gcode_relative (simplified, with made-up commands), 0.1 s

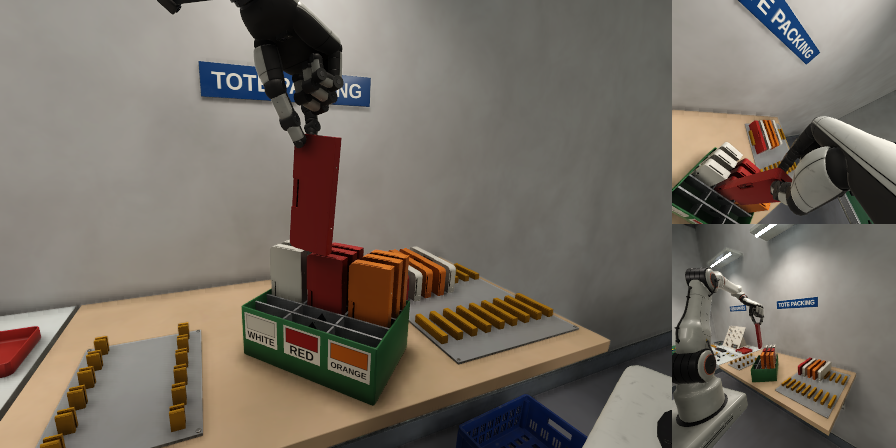R 604 81 405, -19 -13 -97, 35 -93 6, 4, tips 21 48 176, 22 84 178, 9 64 90, -14 61 80, -31 59 73. Base. Camera 146 399 395, 74 -63 -24, -64 -77 2

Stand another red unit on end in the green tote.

G91 G1 X-0.4 Y2.0 Z-7.8 A-1.5 B1.4 C-0.5 S0.0
